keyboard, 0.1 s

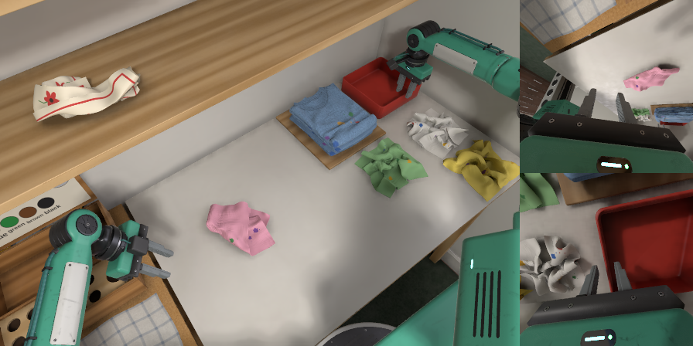R 432 858 927, -1 100 0, -57 0 82, 30. L -262 757 299, 59 81 0, 0 0 100, 38. Base. Camera 938, -5 81 58, 100 7 0

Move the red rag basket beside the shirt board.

R> f9
